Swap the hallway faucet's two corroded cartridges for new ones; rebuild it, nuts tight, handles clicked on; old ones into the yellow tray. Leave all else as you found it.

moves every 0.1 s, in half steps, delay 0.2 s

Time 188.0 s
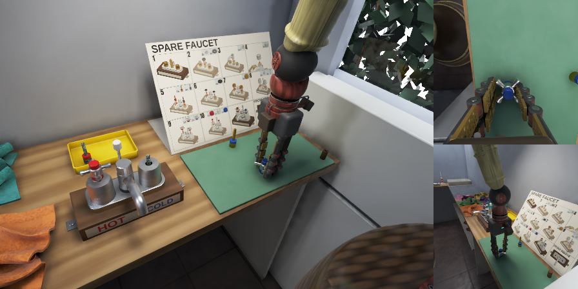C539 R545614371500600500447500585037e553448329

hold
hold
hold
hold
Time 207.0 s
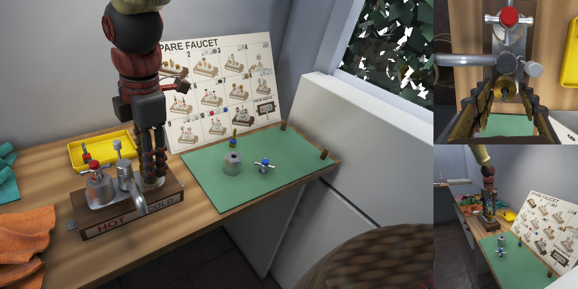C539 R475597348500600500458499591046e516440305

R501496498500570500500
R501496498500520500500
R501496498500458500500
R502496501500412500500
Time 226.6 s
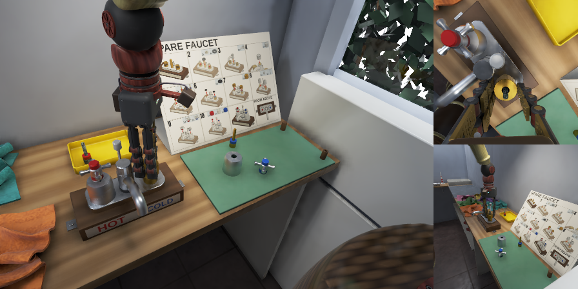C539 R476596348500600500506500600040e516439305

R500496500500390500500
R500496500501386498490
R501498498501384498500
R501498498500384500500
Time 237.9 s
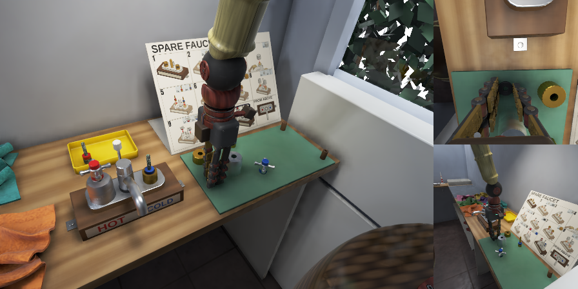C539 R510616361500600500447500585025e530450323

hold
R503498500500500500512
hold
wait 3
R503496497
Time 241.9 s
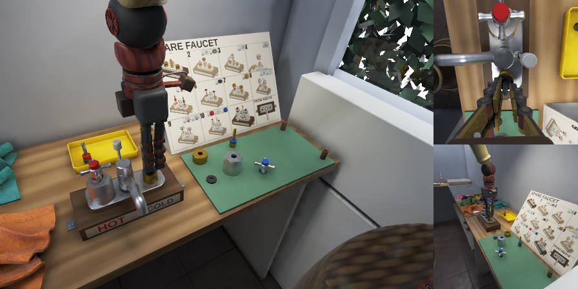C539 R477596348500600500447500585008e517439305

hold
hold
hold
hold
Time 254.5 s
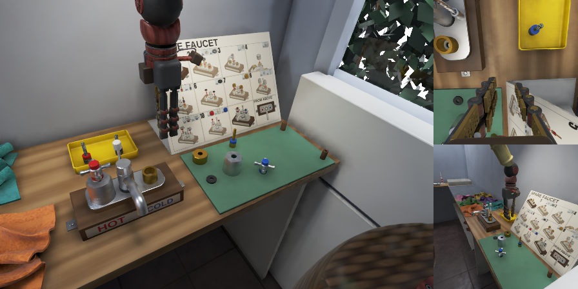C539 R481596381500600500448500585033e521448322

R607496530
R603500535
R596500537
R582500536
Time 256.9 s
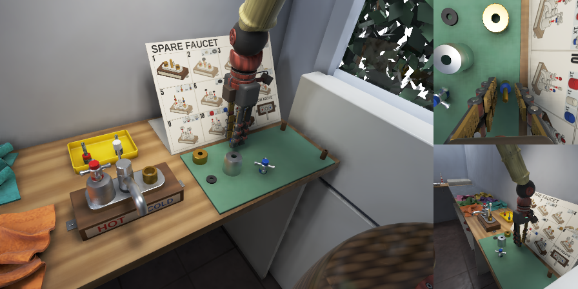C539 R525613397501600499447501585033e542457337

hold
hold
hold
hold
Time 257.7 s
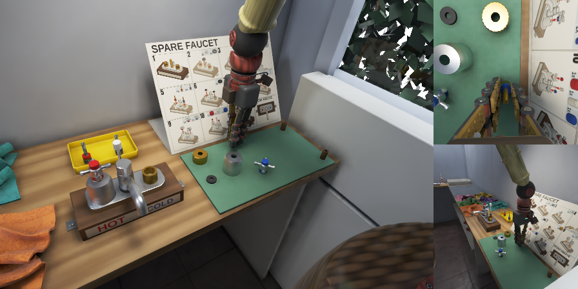C539 R525613397501600500447501585018e542457337

hold
R503478497
R499458494
R485442480
R469440462
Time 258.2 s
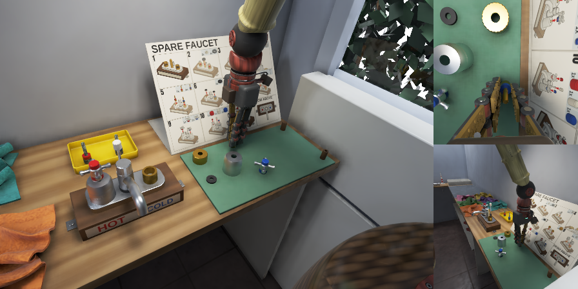C539 R525610397501600500447500585018e543454336

R450446444
R436452433
R428462426
R427468425499500502500
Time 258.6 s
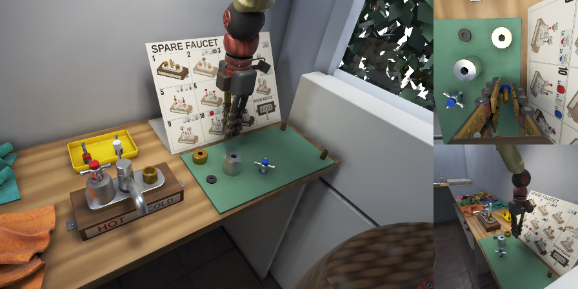C539 R519601390501600500447500585018e540447329

R428474424
R426478422
R426480422
R426484422
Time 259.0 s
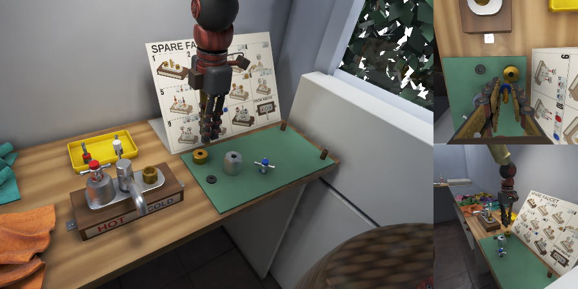C539 R501593373501600501447500585018e530439316

R430486425
R433490430
R441492439
R452498448
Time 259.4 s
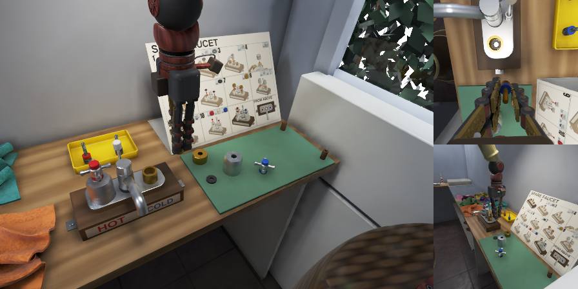C539 R486591358501600500447500585018e523436307

R466506462
R477510474
R489506486
hold
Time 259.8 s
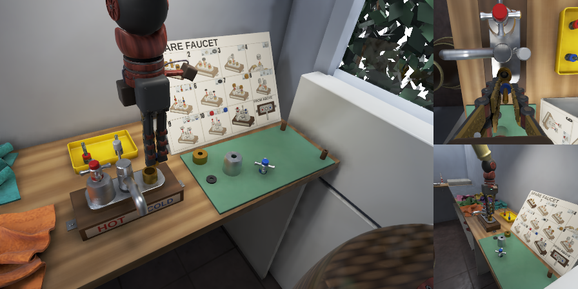C539 R476592349501600500447501585018e518437304

hold
hold
hold
R503500497508500506500
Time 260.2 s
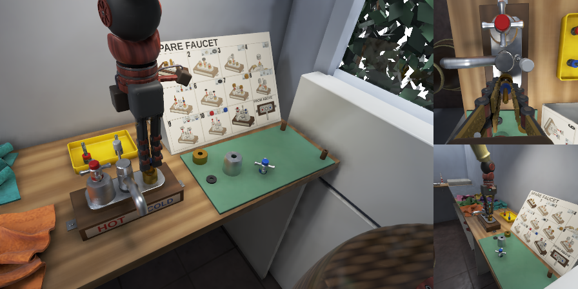C539 R475593348501600500447501585018e518437303

R503502497514500511500
R505504494517500511500
R504502495514500509500
R504504495
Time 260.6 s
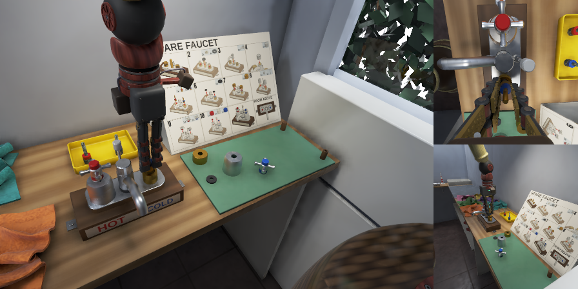C539 R475593347497600504447495585018e519436302

R503502497
R503502497497500497500
R503500497494500495500
R503504500489500494500
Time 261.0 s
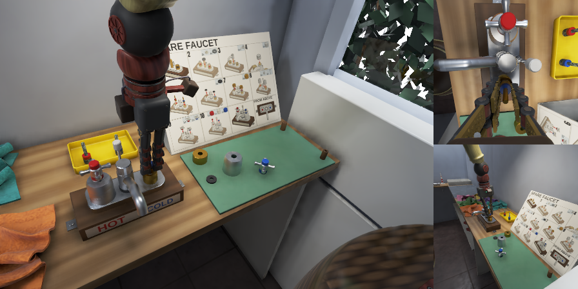C539 R476595347493599510447488584018e519436300

R502506501486500491500
R502512501488500493500
R502512501493500497500
R503510500496500499500
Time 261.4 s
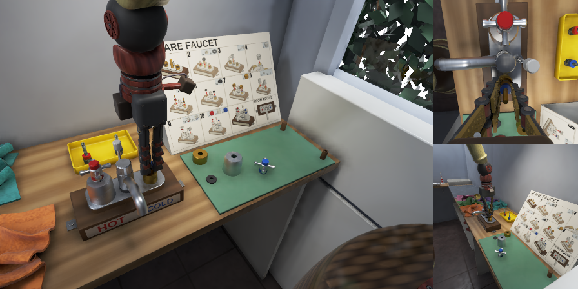C539 R475595347499600502447497585018e517438304

hold
hold
R503502497502500501510
R503498497
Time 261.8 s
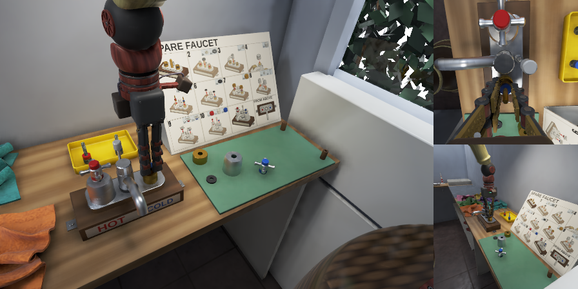C539 R475596348500600499447501585018e516439305

R503496497500500500500
hold
hold
R504496498
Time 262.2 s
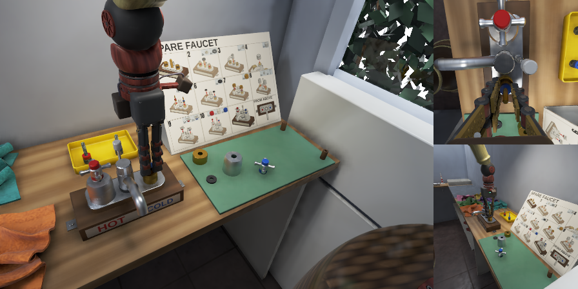C539 R475596348500600500447500585020e516439305

hold
hold
hold
hold
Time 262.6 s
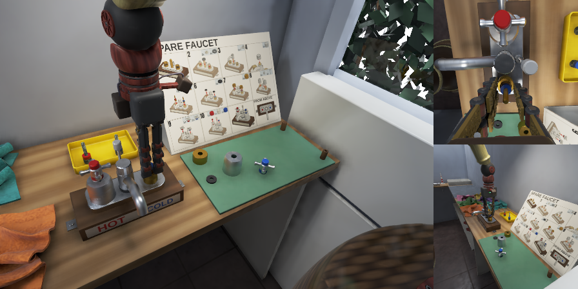C539 R475596348500600500447500585028e517439305

R501484498
R503474500500500500484
R503478500
hold
hold
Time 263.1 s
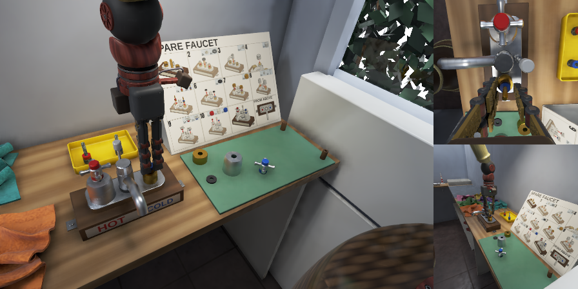C539 R475593348500600500447500585028e517437304

hold
R501500498
R503506497
R503512497
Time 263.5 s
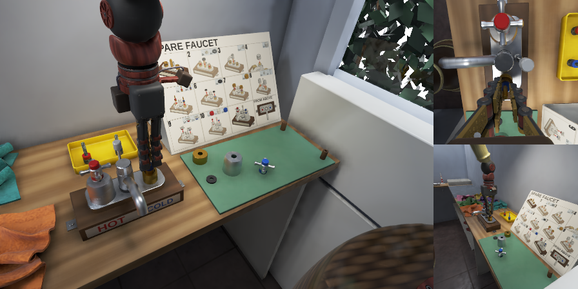C539 R475593348500600499447501585012e517437304

R504518498
R504526498
R504534498
R503534500
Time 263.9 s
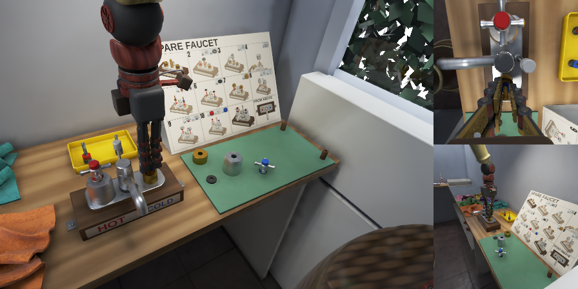C539 R475595348500600500447500585012e517438305

R503530497
R503532497
R504534498
hold
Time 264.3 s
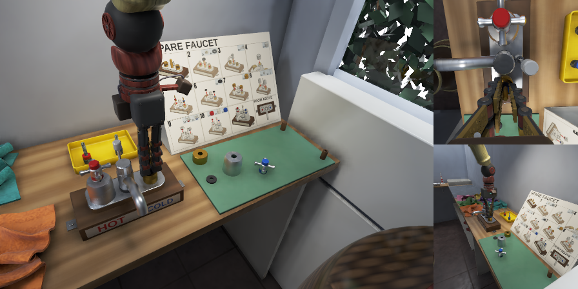C539 R475597348500600499447500585012e515440306

hold
R504520498502500501517
R504508498
R504500498
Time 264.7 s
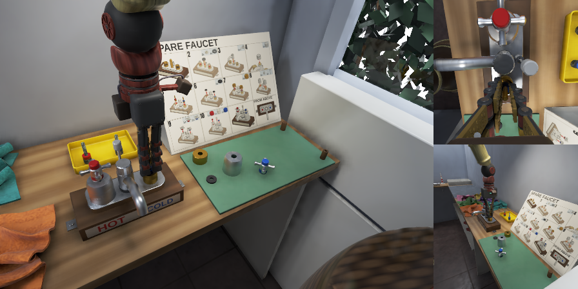C539 R475597348500600499447501585012e515441306

R504494498
R505490494
R508488491
R505488494
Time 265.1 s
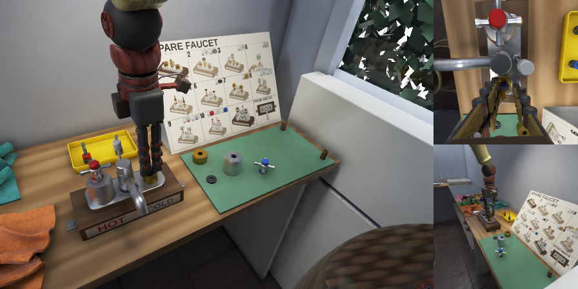C539 R475597348500600499447501585030e516439305

hold
hold
hold
hold
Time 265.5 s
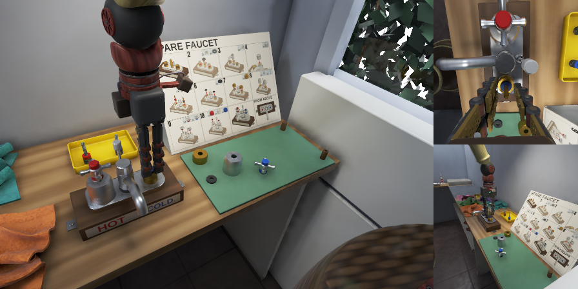C539 R475595347500600500447500585029e517438305

R503478500
R504458498
R504446498
R505452497498500499511
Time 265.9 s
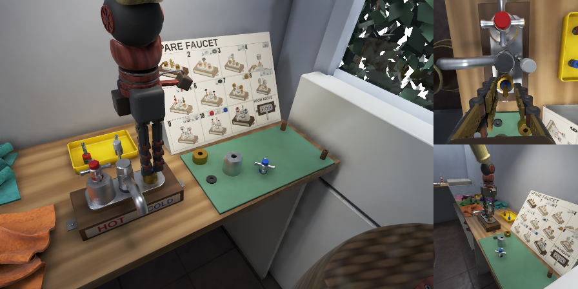C539 R475593348500600500447500585029e517438304

R512470504
R526494509
R549520516
R565534524
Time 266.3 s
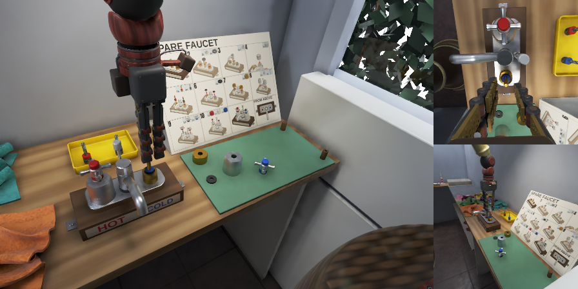C539 R478586348500600499447501585029e521433302

R581544527
R584550530
R584552527
R577550526
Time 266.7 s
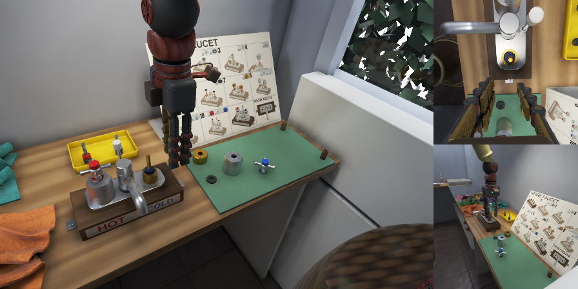C539 R492595354500600499447501585040e526436309

R566544523
R556540520
R544532515
R532526508
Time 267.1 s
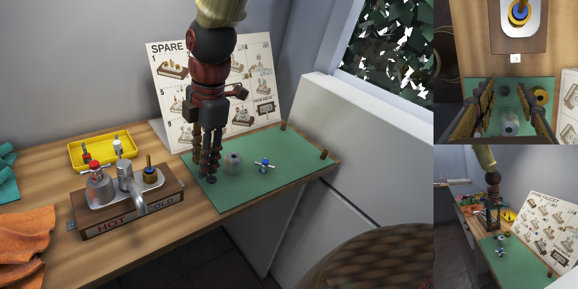C539 R506605359500600499447501585040e531442317

R517512504
hold
R503496500
hold
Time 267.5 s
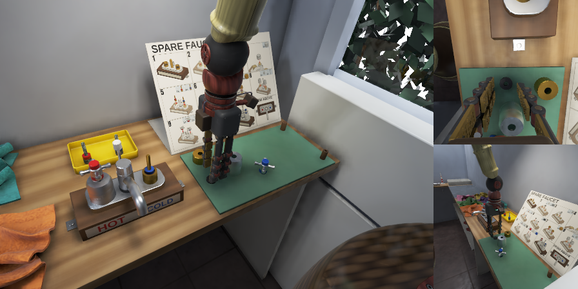C539 R510609361500600499447501585040e532445320

R501500498
R501514498502502501500
R501528498
R503532497
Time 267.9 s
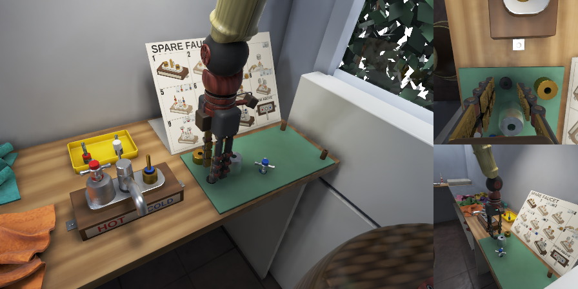C539 R510610361500600499447500585040e532445320

R500524500500500500482
R503512497
hold
hold
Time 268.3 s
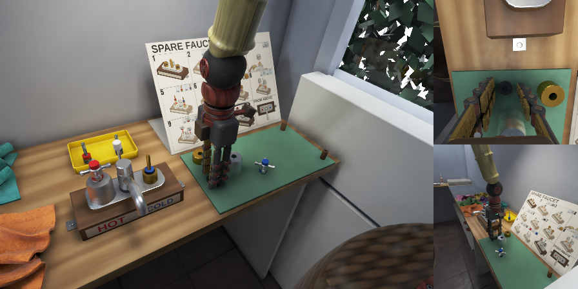C539 R510616361500600499448500585040e530450323

hold
hold
hold
hold
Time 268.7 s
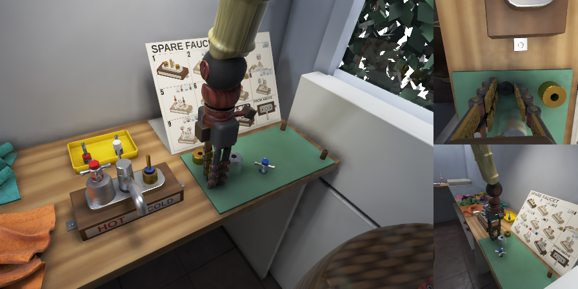C539 R510616361500600500448500585027e530450323

hold
R503498500500500500496
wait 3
R501478498
R500456497
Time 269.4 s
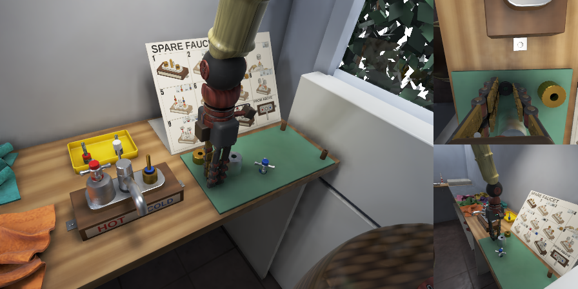C539 R510616361500600500448500585025e530450323

R494426495
R488412490
R470404486
R451408478500500500500
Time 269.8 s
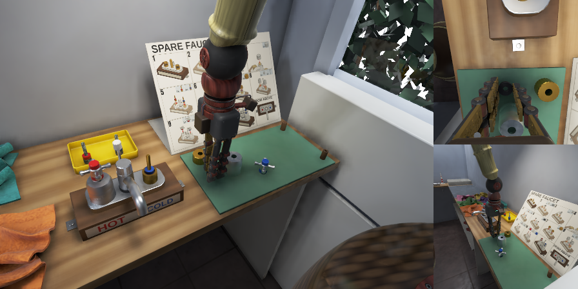C539 R509606360500600500448500585025e533441316

R432420473
R420434469
R415452465
R414464466
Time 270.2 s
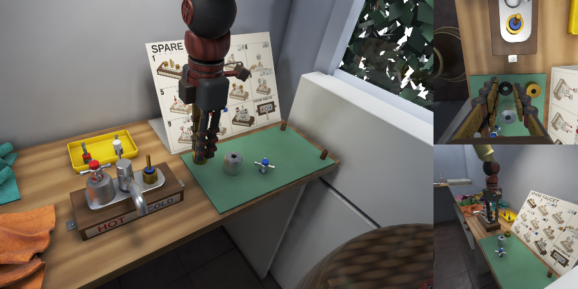C539 R498589356500600501448500585025e530431305

R424478470
R436488474
R454502478
R469510485
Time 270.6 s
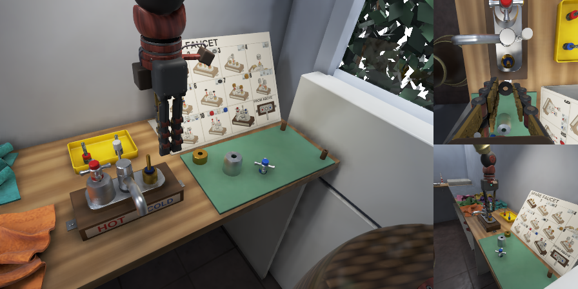C539 R481583350501600500448500585025e524430300

R486508491
hold
hold
hold
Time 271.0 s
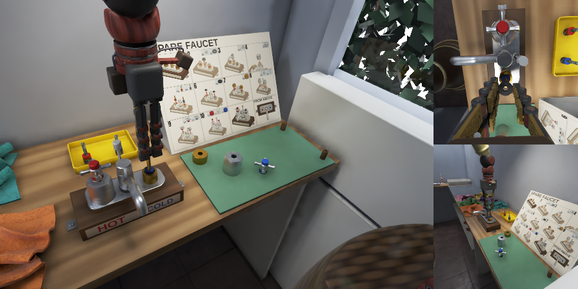C539 R475585347500600500448500585025e521432300

R503498497
R501502498
R501504498
R503504500
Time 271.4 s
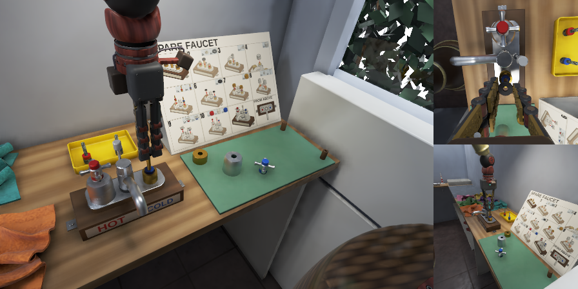C539 R475585347500600500448500585025e521432300

R504504498
R504504498
R503504497
R501504498
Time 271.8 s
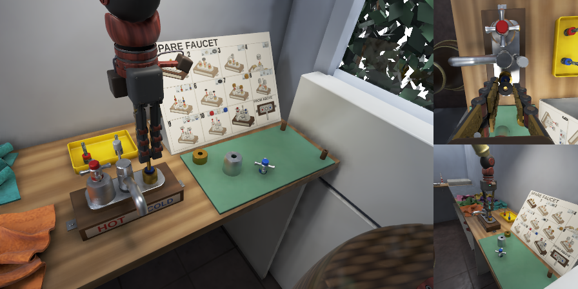C539 R475586348500600500448500585025e520433301

R501508498
R501508498
R504508498
R504506498
